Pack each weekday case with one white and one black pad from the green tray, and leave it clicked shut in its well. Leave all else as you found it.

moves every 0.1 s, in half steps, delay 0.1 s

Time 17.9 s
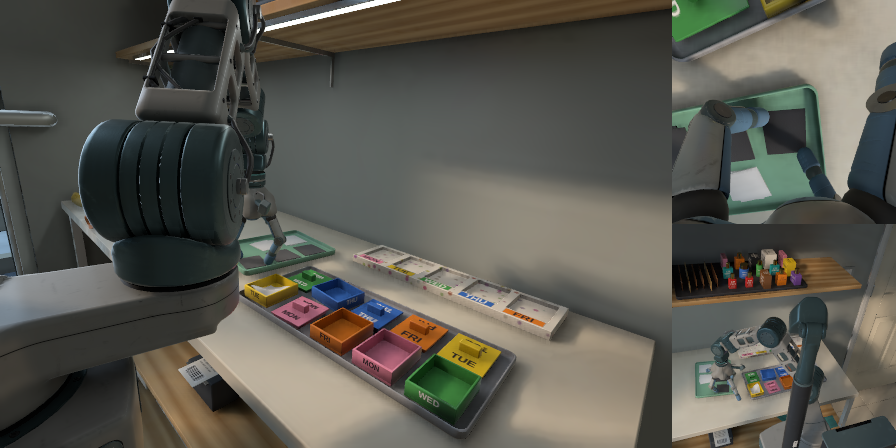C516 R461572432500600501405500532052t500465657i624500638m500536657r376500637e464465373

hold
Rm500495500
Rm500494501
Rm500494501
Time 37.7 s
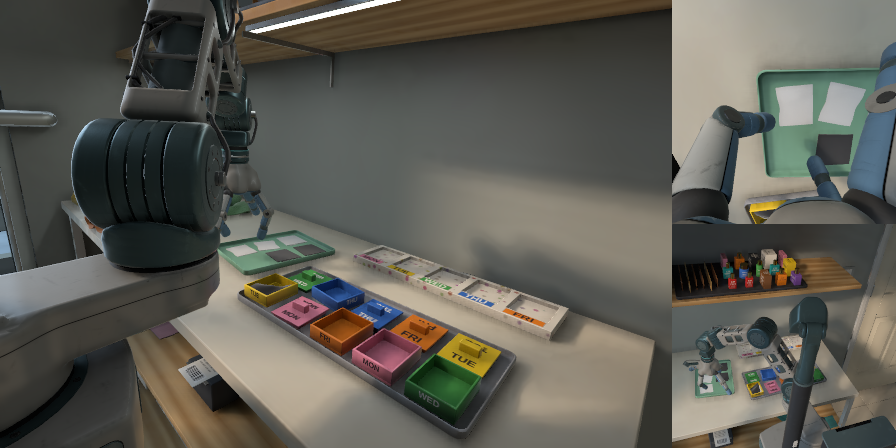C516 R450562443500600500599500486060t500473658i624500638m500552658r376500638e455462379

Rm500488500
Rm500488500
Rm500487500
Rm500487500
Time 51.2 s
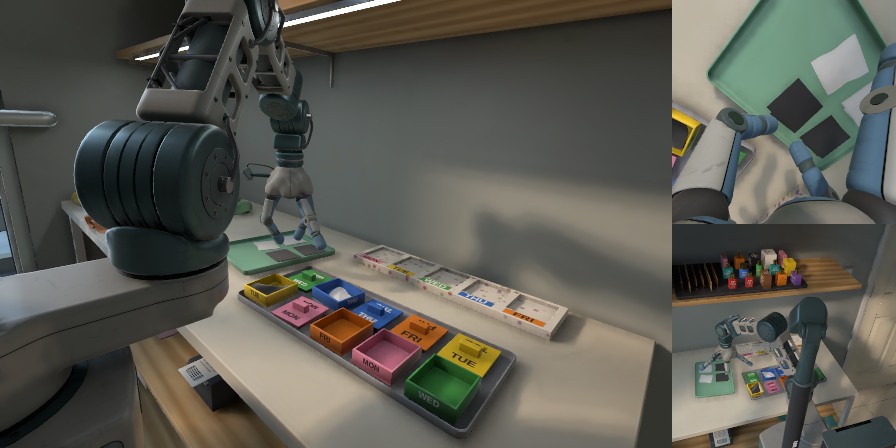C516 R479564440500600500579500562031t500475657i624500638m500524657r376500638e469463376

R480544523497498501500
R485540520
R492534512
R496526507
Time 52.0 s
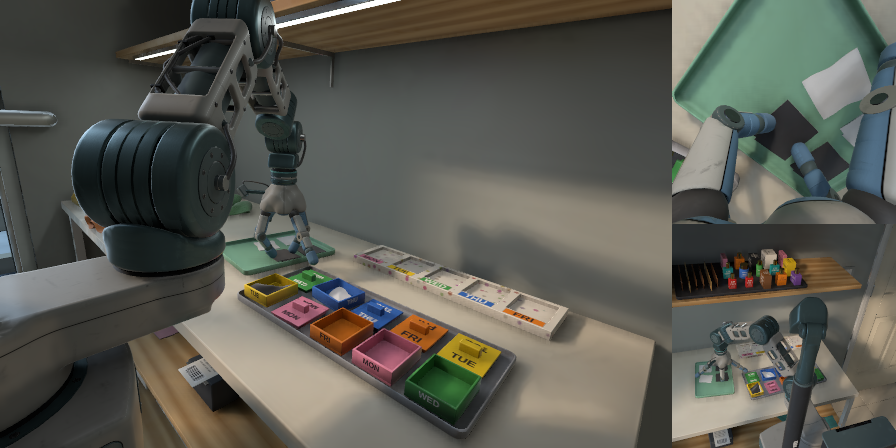C516 R476572443500600499578501562033t500474657i624500638m500526657r376500638e468469383

Rt500482501
Rt500482501r499500499
Rt500483500r502500501
Rr501500501
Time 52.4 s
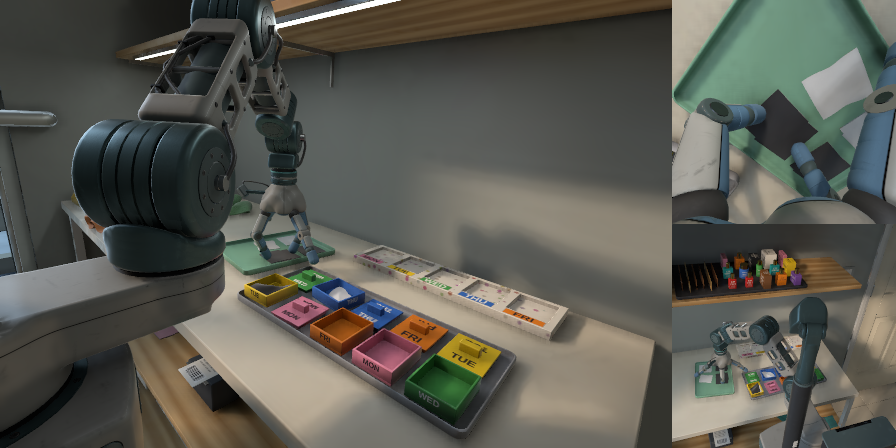C516 R476572444500600499579501562053t500454658i627500635m500526657r375500636e468469383

hold
Rm500503501
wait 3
R501506498500500500500
R500508500501500498500
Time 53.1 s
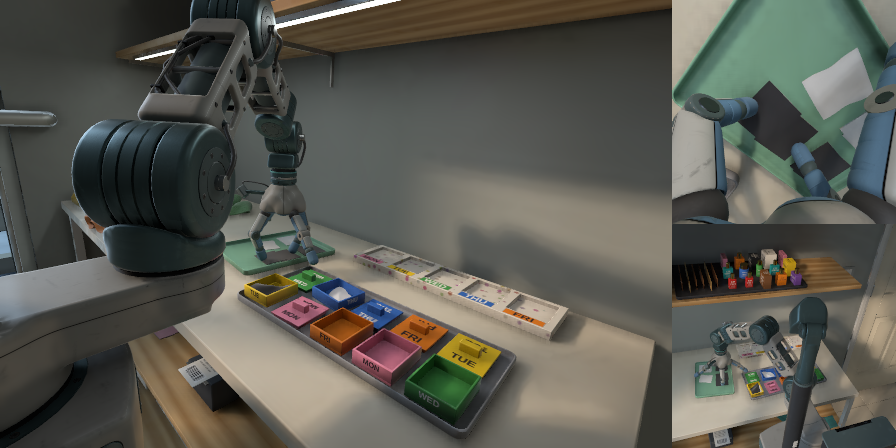C516 R476572444500600500579500562060t500447658i627500635m500526656r376500637e467468383

hold
Rt500499500
Rt500498500
Rt500498501
Rt500484500
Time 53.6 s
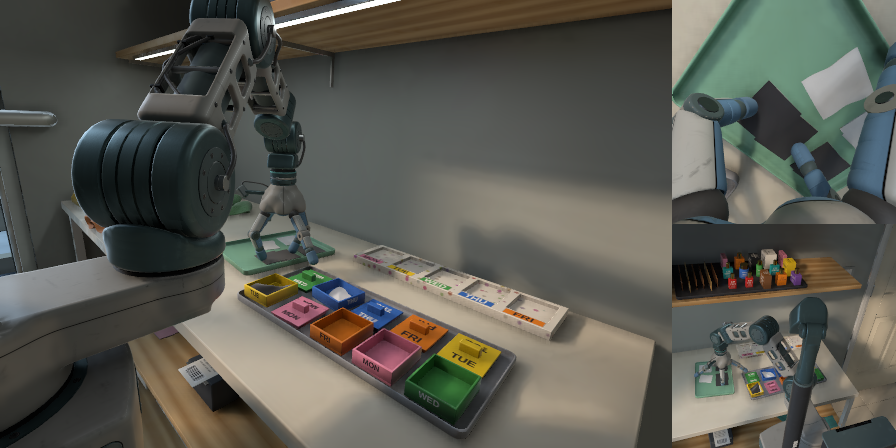C516 R476572444500600500579500562060t500447657i627500635m500526656r376500637e467469383

Rt500471498
R499508497t500469496
R499506497t500476496
Rt500493500
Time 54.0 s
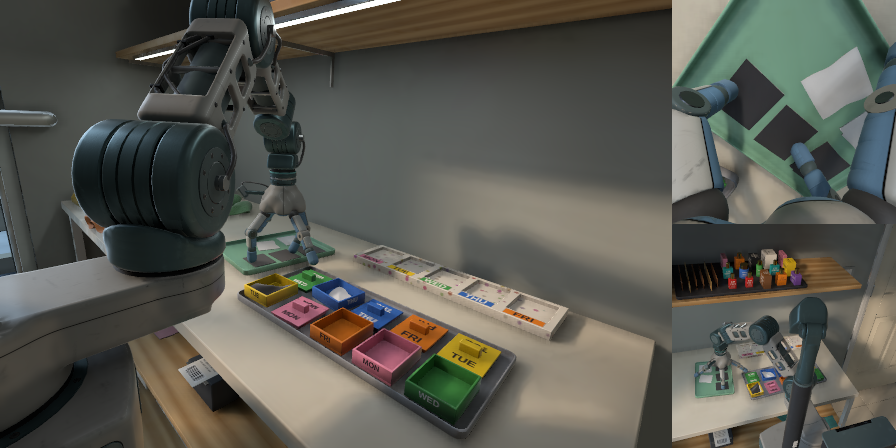C516 R476572444501600500579499562095t500412654i627500635m500526656r376500637e467468383

Rt500503503
Rt500508503
hold
hold
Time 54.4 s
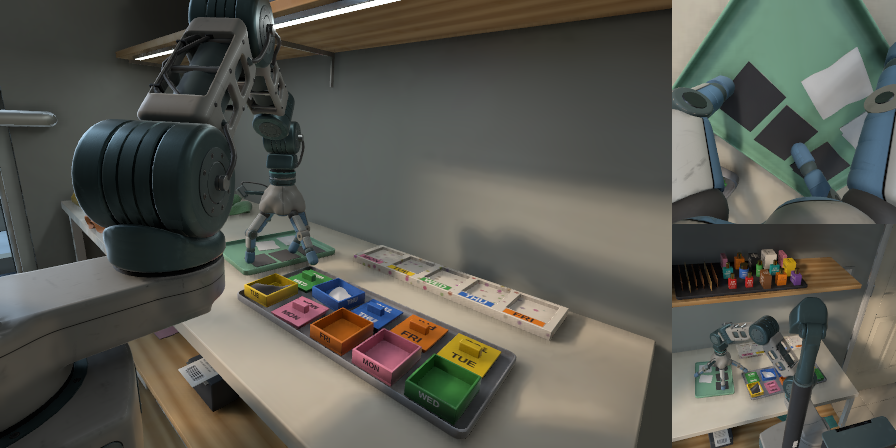C516 R476572444501600500579499562089t500417657i627500635m500526656r376500637e467468383

hold
R499482497500506500500t500508500i497500503m500501501r500500501
R496458494500516500500t500514500
R488450486500534500500t500513501i497500503
R479460474499550502500t500513500
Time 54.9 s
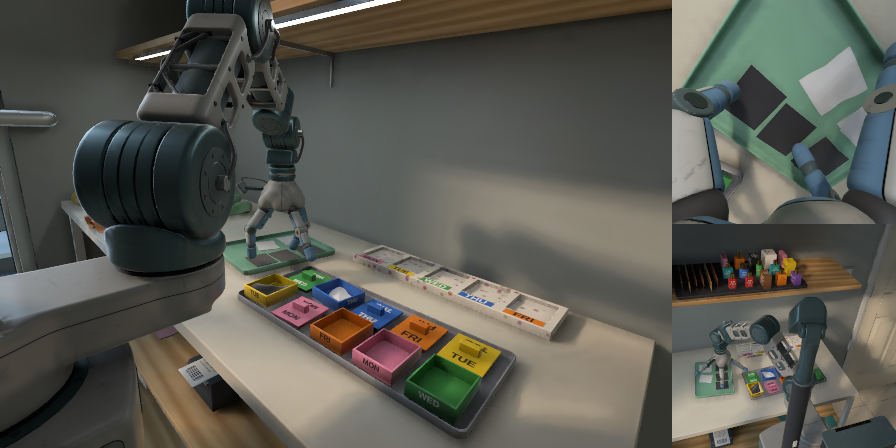C516 R475567443501600500584499555080t500428657i625500637m500527657r375500638e466465380

R472474470499556502500t500513500
R469484465500558500500t500512500
R466492462500558500500t500512500e488480471
R466496462499558502500t500512500
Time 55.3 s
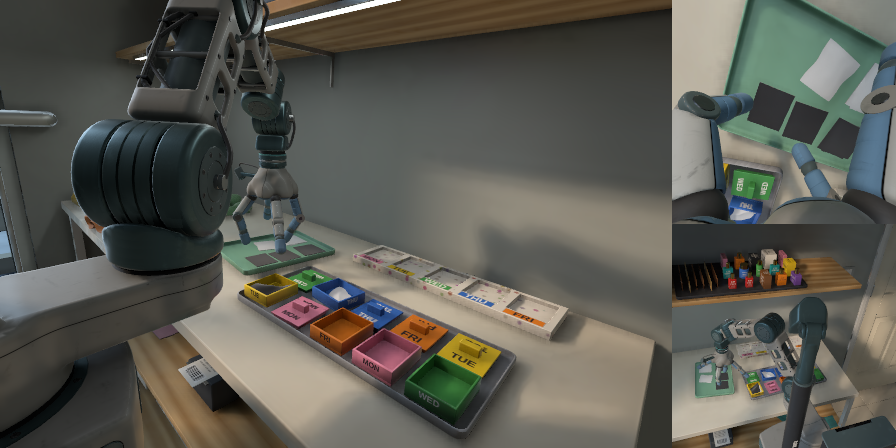C516 R468562435501600500599499511063t500445657i624500638m500527657r376500638e463459373

R468498462499558502500t500512500
R469498467498552499500t500512500
R480500479498532499500t500512500
Rt500512500
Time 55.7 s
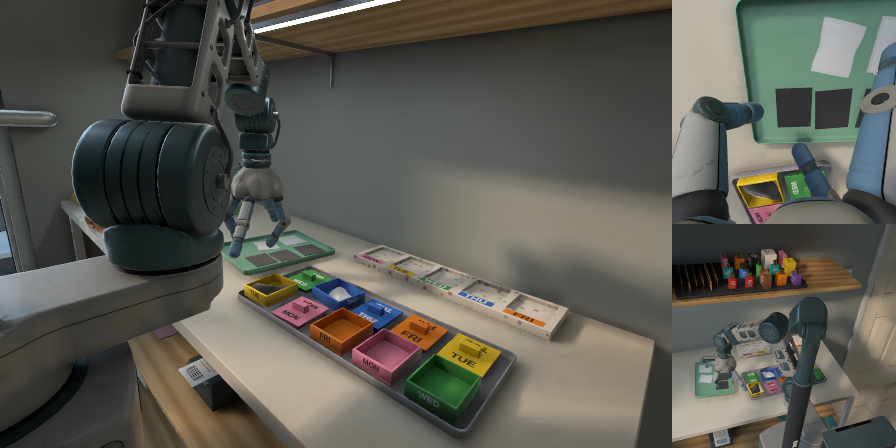C516 R463561429501600500597499478049t500459657i624500638m500527657r376500638e460456369

R500500500499502502500t500512500
R500500500t500505498i499500501m500490497r501500501
Rt500504500i499500500m500500501r501500500
R501502503t500502499i499500500m500498499
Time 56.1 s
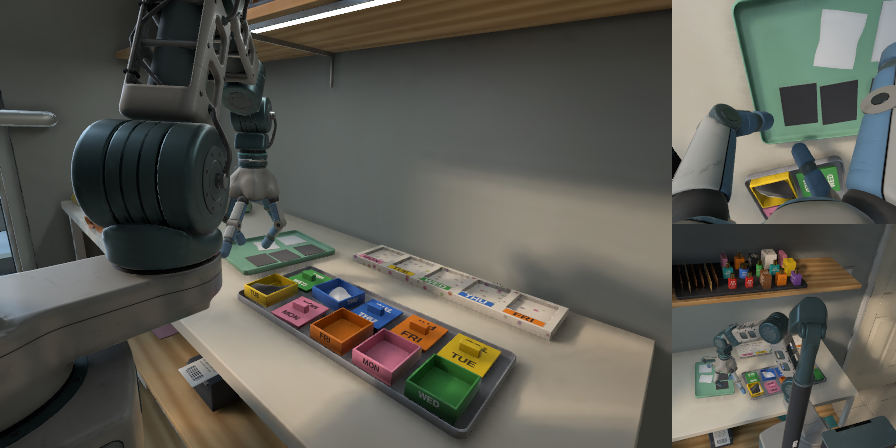C516 R462561428500600500597500475033t500471657i623500639m500522656r376500639e460456369

R506514515500498500500t500499500i501500499m500504500
R508530526500494500500t500494500m500508500r499500499
R510538533500494500500t500491501m500512501r500500501
R508538532503494499500m500511501r499500500
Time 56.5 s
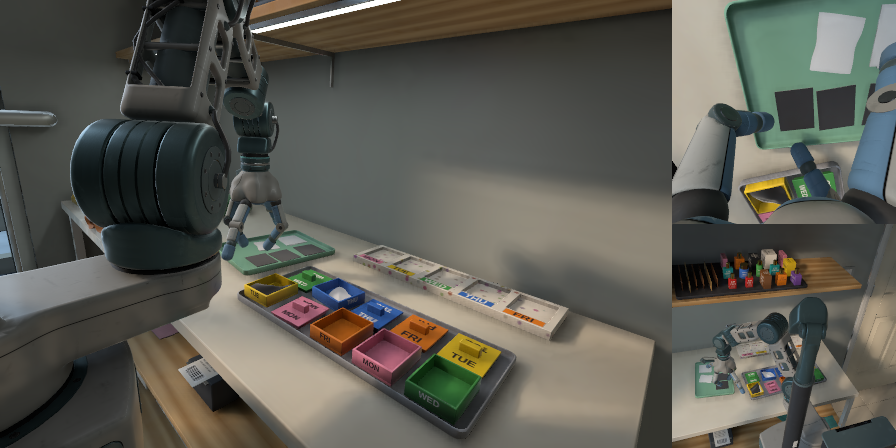C516 R464566432500600499597500478041t500468657i624500638m500528656r376500638e461459375

R506534521503496499500
R503530509
R503516503
R502506501
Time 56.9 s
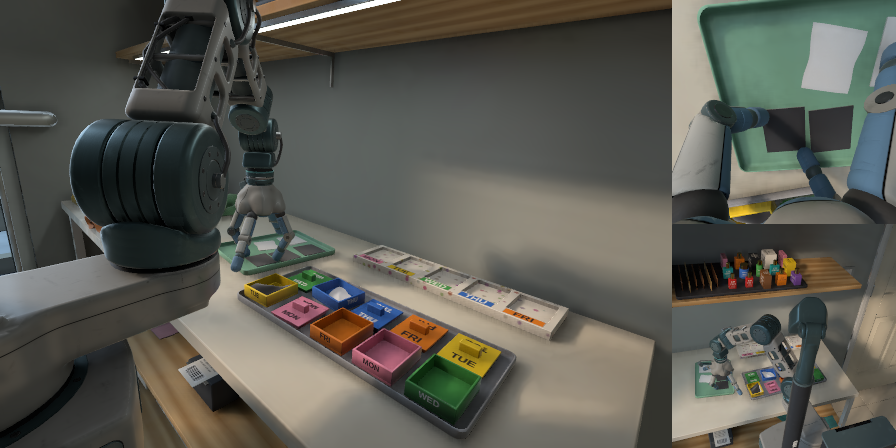C516 R465572436500600500598500480054t500464657i624500638m500537657r376500638e461462379

hold
hold
Rt500508501i502500498m500492501r496500496
hold
R501506498
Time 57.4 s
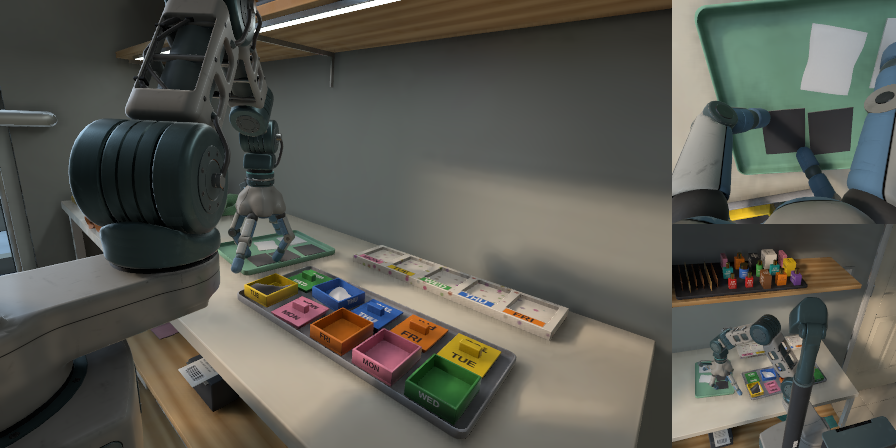C516 R465572436500600501598500480041t500470658i626500636m500531658r373500635e461462379

hold
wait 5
Rt500510502m500493501
hold
Rt500510502m500493501
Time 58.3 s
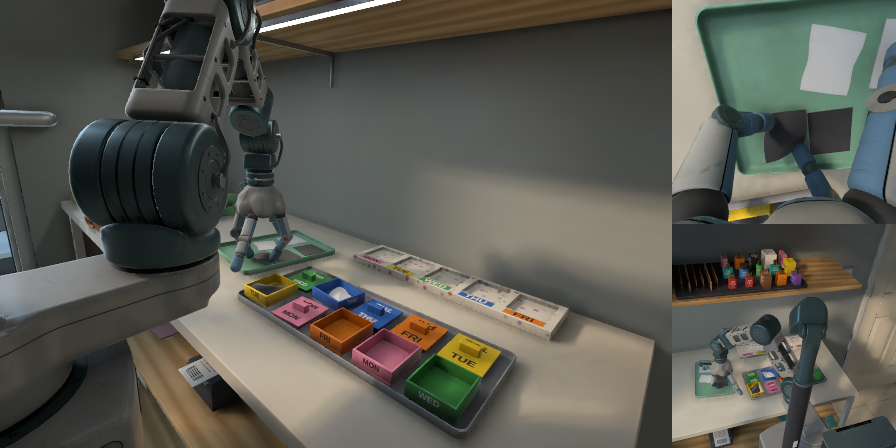C516 R465572436500600501598500480030t500477659i626500636m500526658r372500634e461462379

R503508497498500499500t500510501m500493501
Rt500510500m500493500
Rt500513498m500491499
Rt500512495m500490497
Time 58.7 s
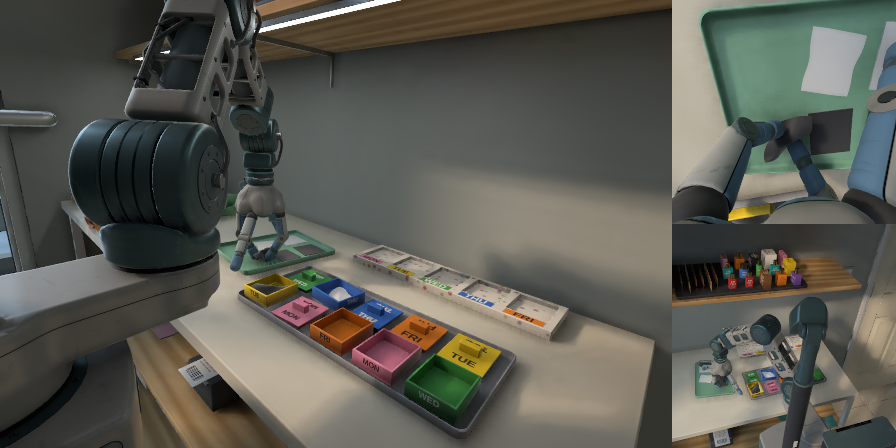C516 R465572436500600501598500480003t500493659i626500636m500516658r372500634e461462379

Rt500502498m500492498
Rt500498498
Rt500498498
Rt500499499
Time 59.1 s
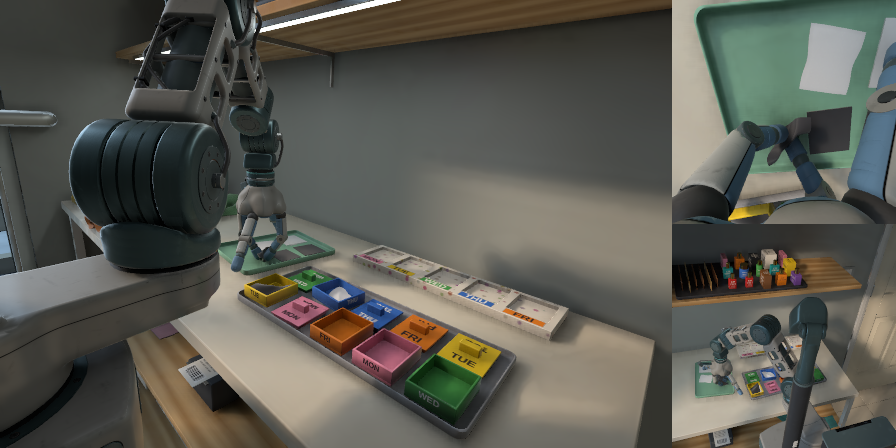C516 R465572436500600500598500480000t500492657i626500636m500512658r372500634e461462379

hold
R499502497500498500500
R499480497500490500500
R501454496500478500500
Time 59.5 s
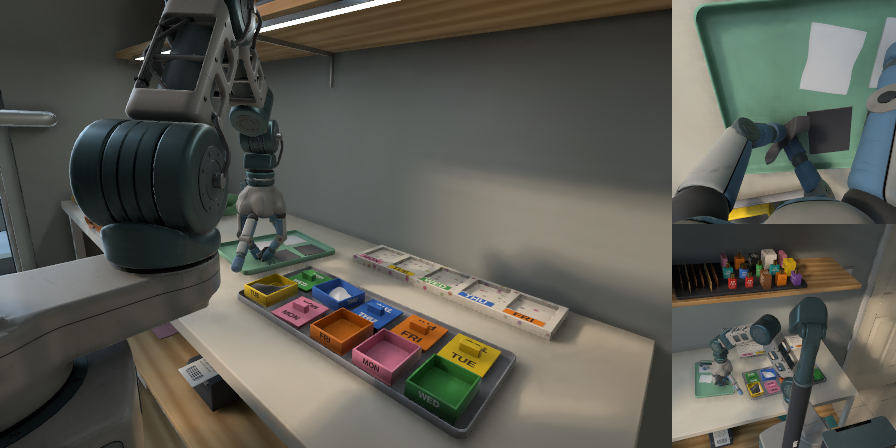C516 R465571436501600500599500483001t500491657i626500636m500510657r372500634e461462378

R509446490500458500500
R516454484497442501500
R522468478497436501500
R526476473500434500500
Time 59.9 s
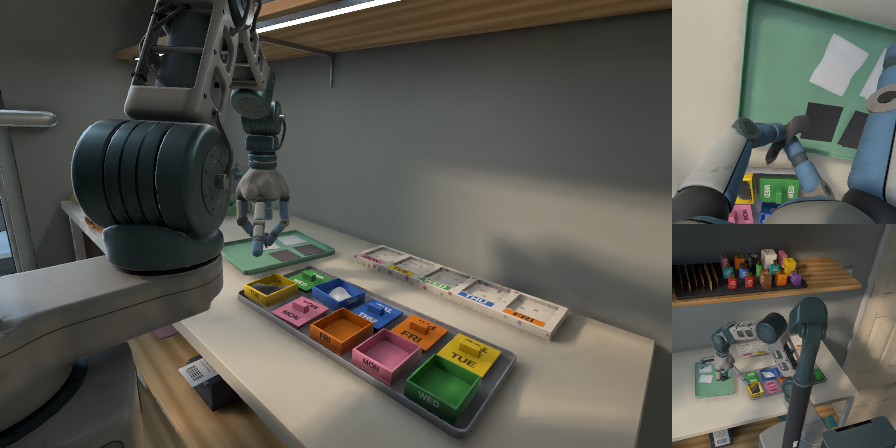C516 R468561433500600500598500520001t500491657i626500636m500510657r372500634e463458371

R529482468500434500500
R533488469500434500500
R534494467498434499500
R534496467498434499500
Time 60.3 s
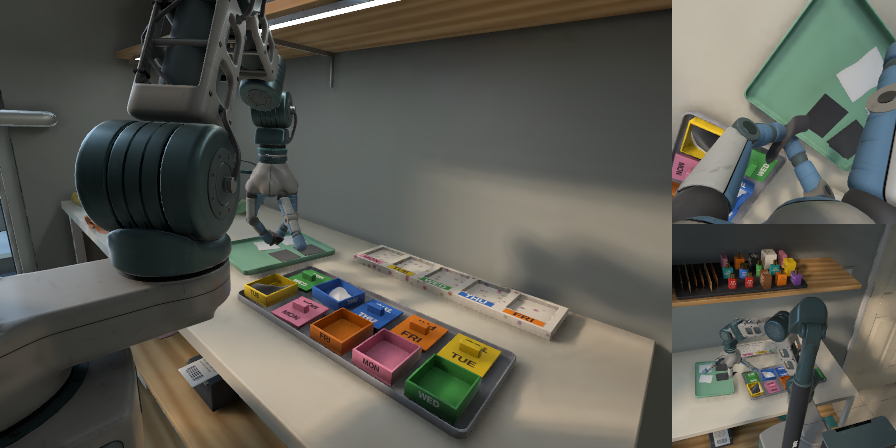C516 R475558426500600500577500564001t500491657i626500636m500510657r372500634e467456364

R532496466498434499500
R532496466500436500500
R534496467500436500500
R534498467498434499500
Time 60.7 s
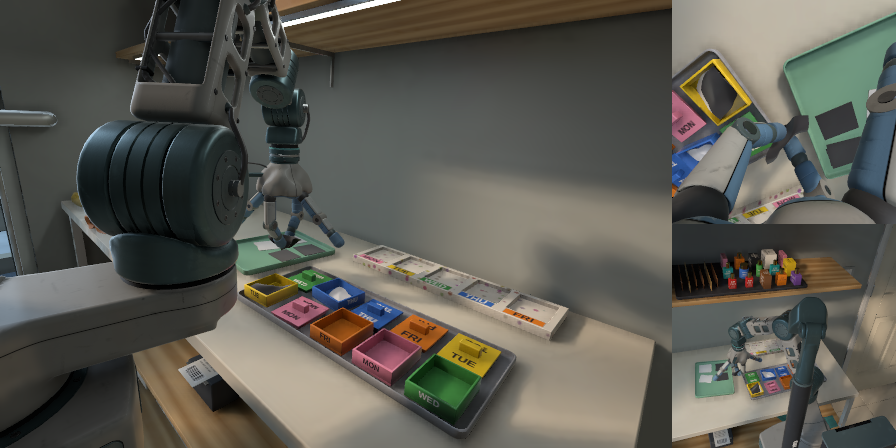C516 R482557419500600500539500592001t500491657i626500636m500510657r372500634e471454358

R534498467498434499500
R532498466500434500500
R532498466499434502500
R534500467498434499500
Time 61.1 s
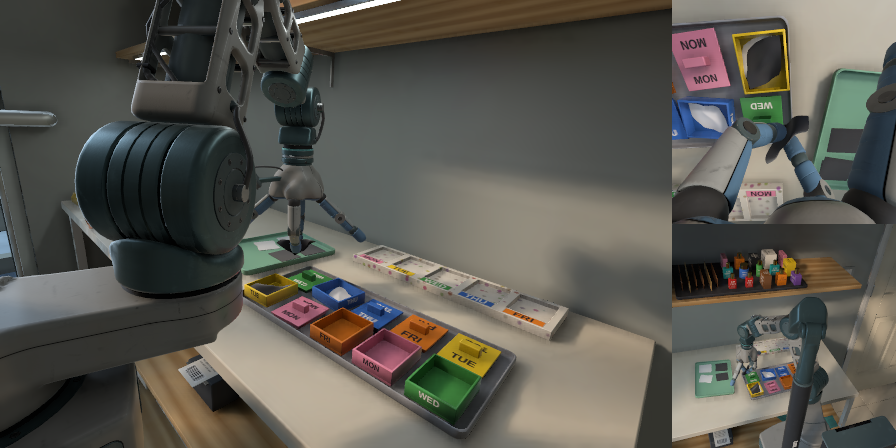C516 R489557412500600500490500600001t500491657i626500636m500510657r372500634e475453352

R534502467498436499500
R534502467500436500500
R534502467500434500500
R532504466500434500500
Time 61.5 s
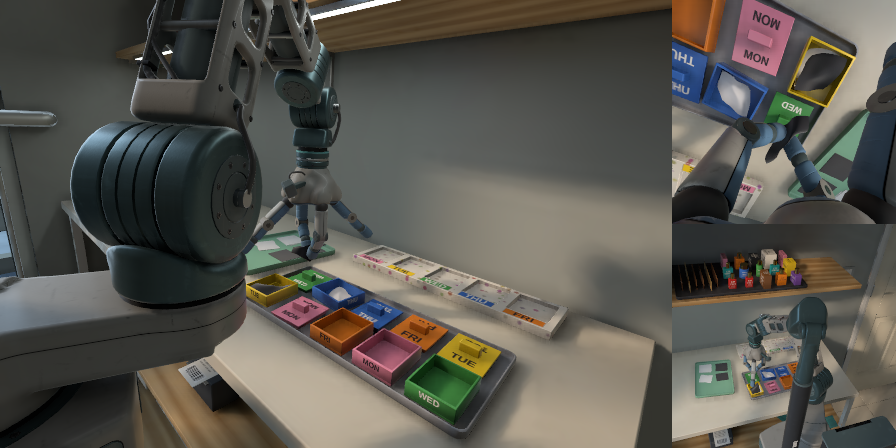C516 R497557404500600500440500580001t500491657i626500636m500510657r372500634e478453347

R531508468500432500500
R534510467500432500500
R532514466500434500500
R531514468500434500500
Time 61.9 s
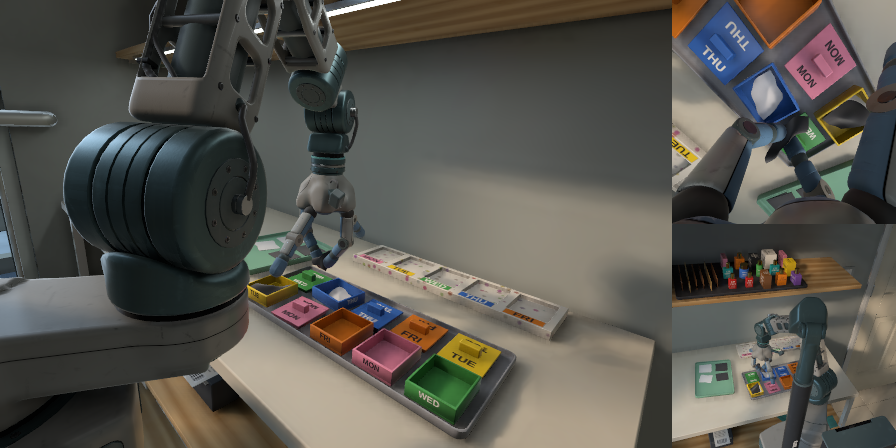C516 R503560397500600500409500542001t500491657i626500636m500510657r372500634e481453342

R531516470500434500500
R528516471500440500500
R517510480501462498500
hold
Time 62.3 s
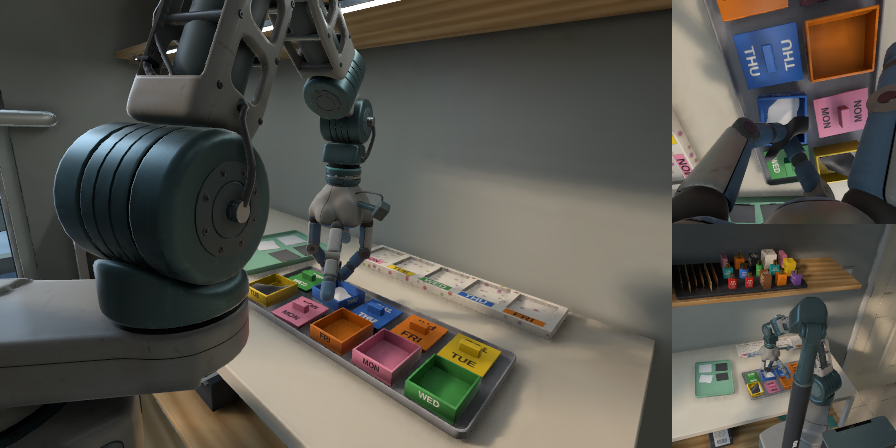C516 R508562392500600500400500509001t500491657i626500636m500510657r372500634e484454339

R500500500498498499500
hold
hold
hold
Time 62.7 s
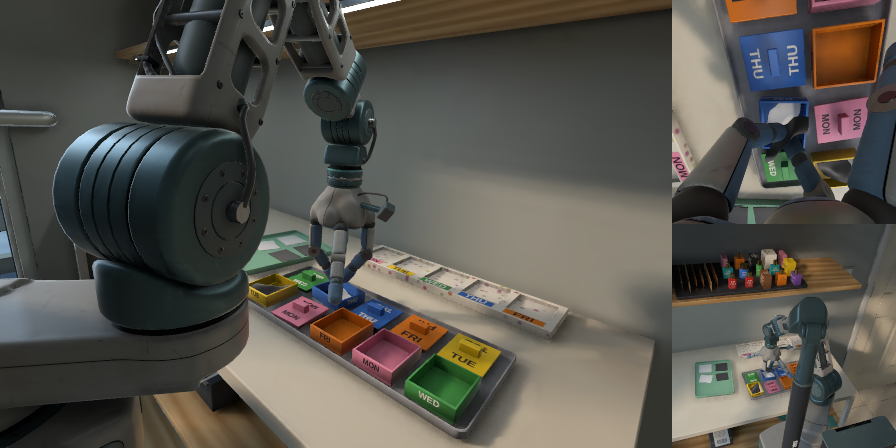C516 R508563392500600500400500508001t500491657i626500636m500510657r372500634e484454340

R502516501e508510502
R502534501
R502540501502500501500
R499532502
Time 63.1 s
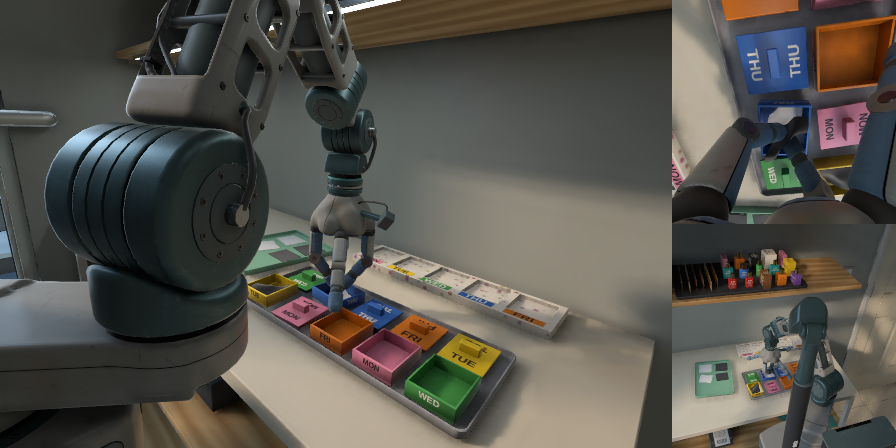C516 R508569392500600500400500508001t500491657i626500636m500510657r372500634e486456342

R500518500
hold
hold
R500500500
Rt500491499m500507500
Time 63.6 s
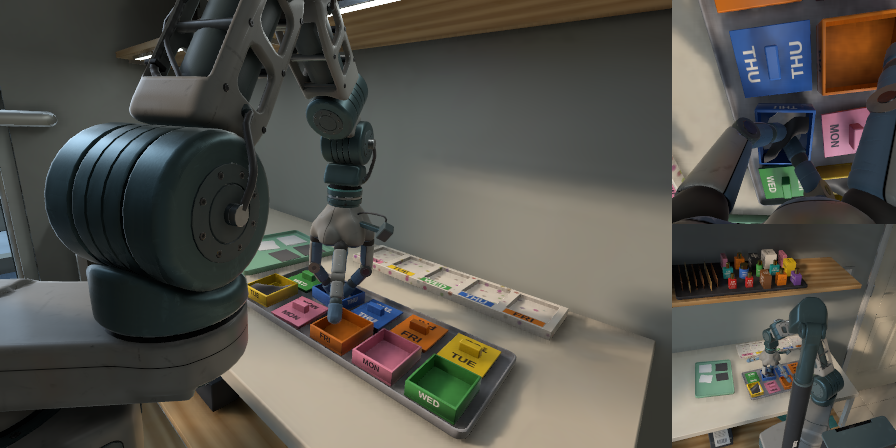C516 R508570392500600500400500508001t500491657i626500636m500510657r372500634e487457343

Rt500489499
Rt500487500m500507500
Rt500492501m500507500
Rm500508500
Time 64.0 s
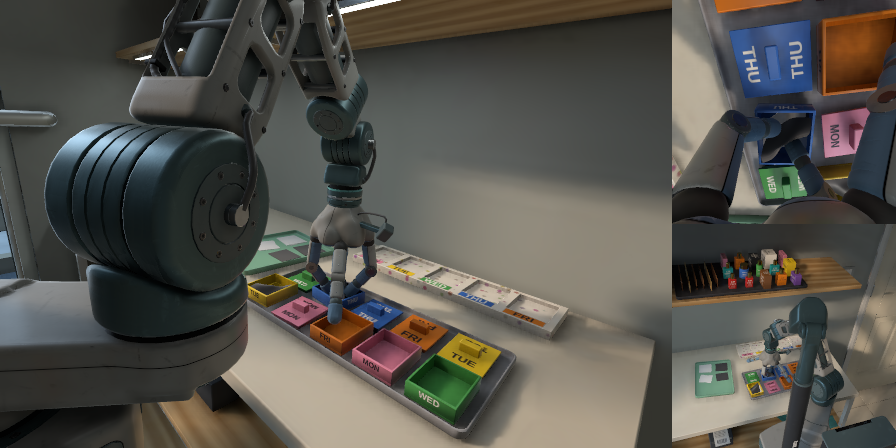C516 R509571392500600500400500508022t500477657i626500636m500518657r372500634e487457343

hold
hold
hold
hold
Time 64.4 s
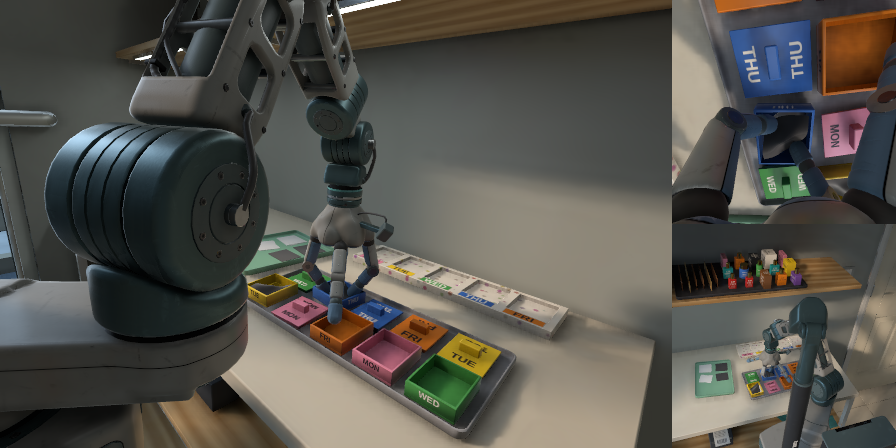C516 R509570392500600500400500508029t500476657i626500636m500524657r372500634e487457343

hold
hold
R496468505500502500500t500502499i497500503m500496499r504500504
R490438518500504500500t500506498i494500505m500491497r507500506
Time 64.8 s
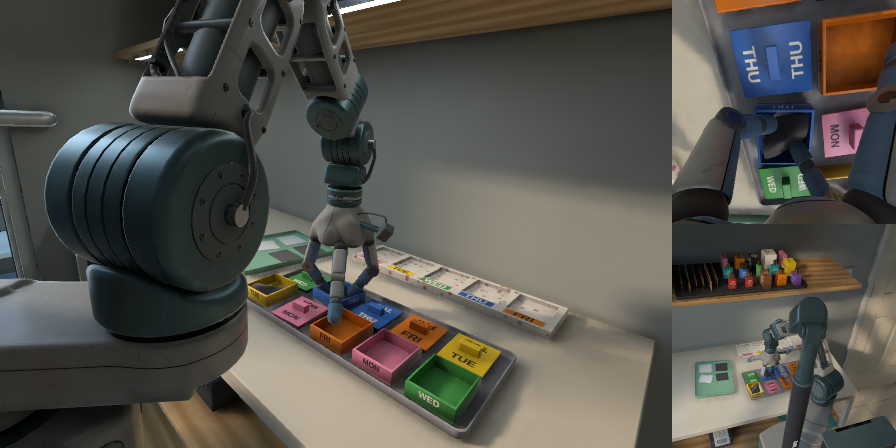C516 R508566393500600501400500509026t500477657i625500637m500522657r374500636e486456342

R471436550500508500500t500508496i494500506m500487494r507500506
R453456581498512499500t500499501i501500500m500502501r501500501
R442478601498512499500i502500498
R439490604500512500500
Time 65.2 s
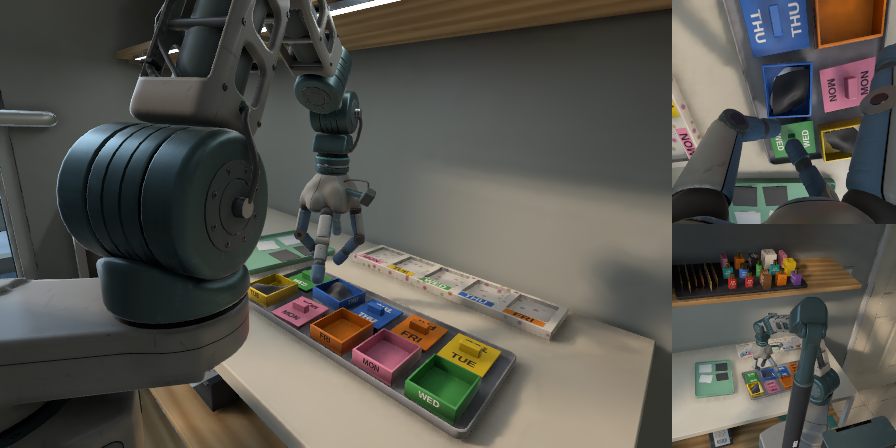C516 R498558410500600500401500517023t500478657i623500639m500521657r376500638e481456348

R441496605500514500500
R440496607500514500500t500499500
R438496608502514501500
R438496606502514501500
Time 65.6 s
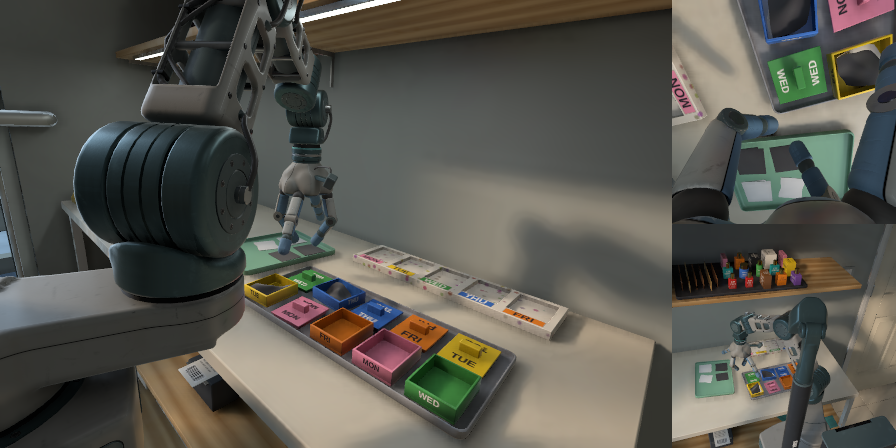C516 R485557433500600500404500527026t500477657i624500638m500522657r376500638e475461366

R441498605503512499500
R440502607501512498500
R439510602500514500500
R443518597502512501500
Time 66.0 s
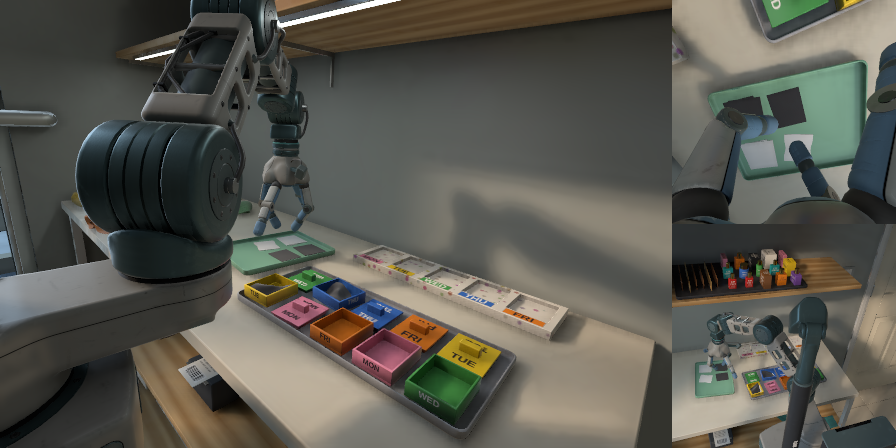C516 R474558452500600499407500536026t500477657i624500638m500522657r376500638e467471384

R454520582503510499500
R465520562503508499500
R481512534
R494504511
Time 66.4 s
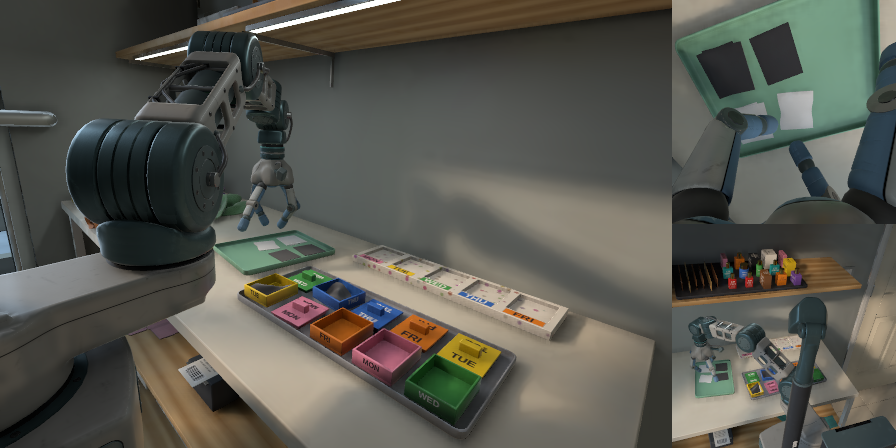C516 R466562466500600499409501541026t500477657i624500638m500522657r376500638e460480396

hold
R500500500502500501500
hold
hold
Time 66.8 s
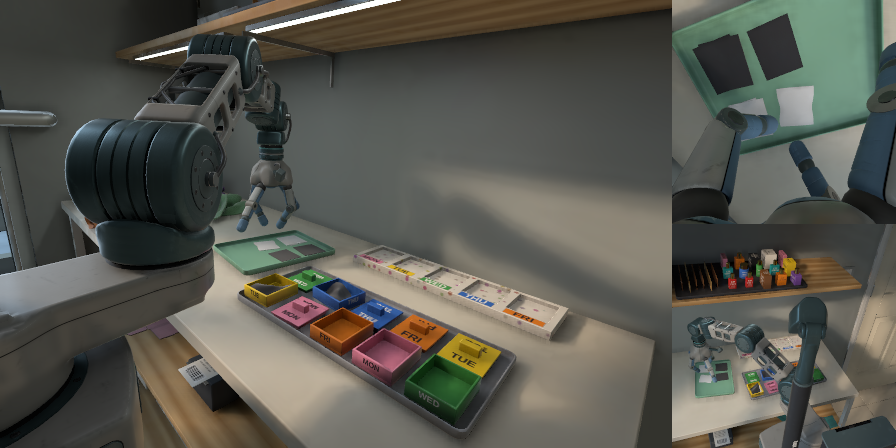C516 R466562466500600500409500541026t500477657i624500638m500522657r376500638e461480396

R495514488t500494500m500507500
R490530478t500486500m500515500
R490538474
R491538476
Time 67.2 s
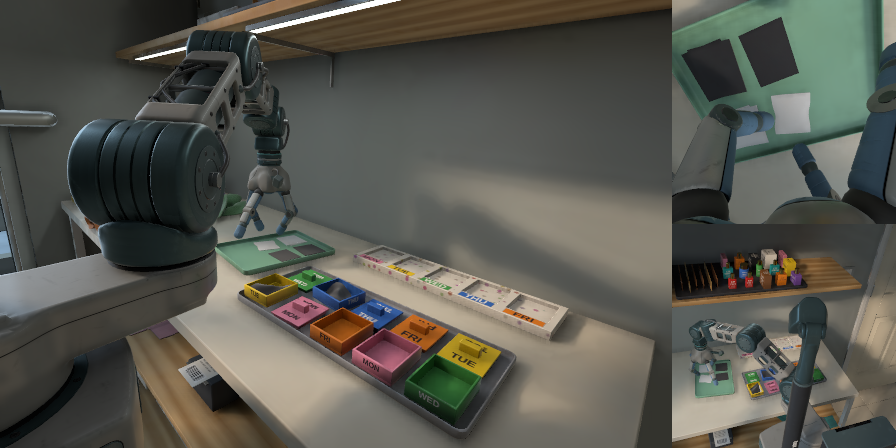C516 R465567462500600501409500541049t500466657i624500638m500534657r376500638e461478394

R495534484
R497528491m500501500
R499516497
R500506500
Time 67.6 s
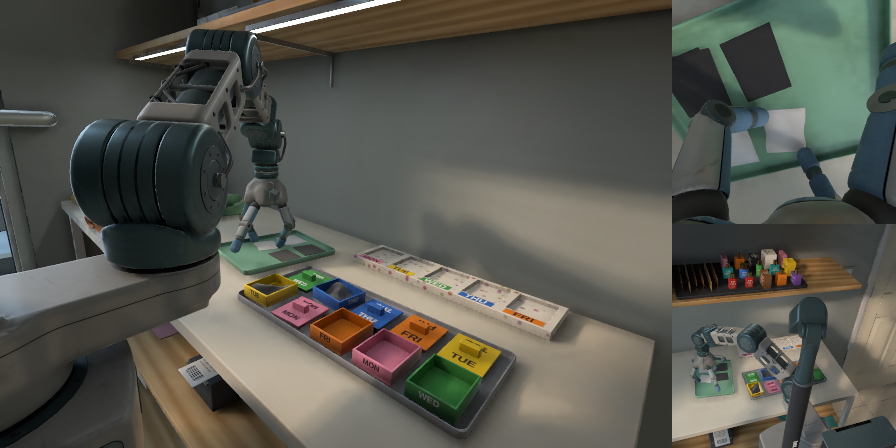C516 R464572460500600501409500541055t500463657i624500638m500537657r376500638e461479393

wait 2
Rt500508500i502500498m500492500r498500497
hold
Rt500507500i502500498
Rr499500499
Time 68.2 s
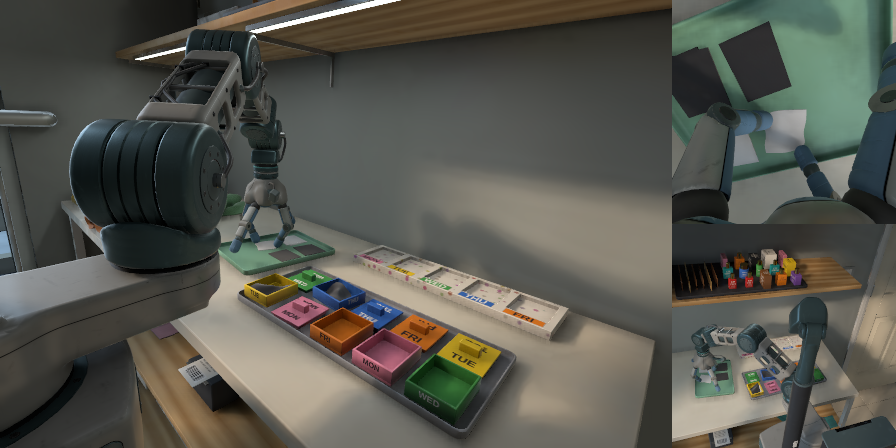C516 R464572460500600501409500541040t500471657i626500636m500530657r377500638e461479393

hold
hold
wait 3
Rt500510502m500493501
hold
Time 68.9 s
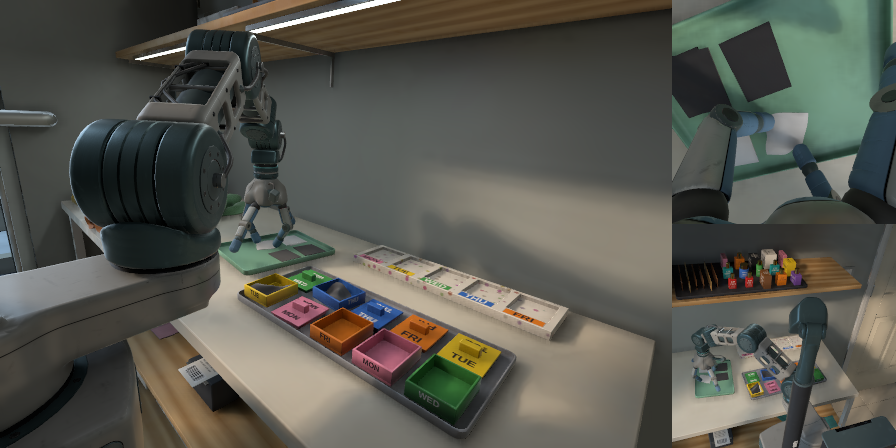C516 R464572460500600501409500541035t500474658i626500636m500528657r375500637e461479393

Rt500511501m500493501
Rt500513498m500493500
Rm500493500
Rm500493500
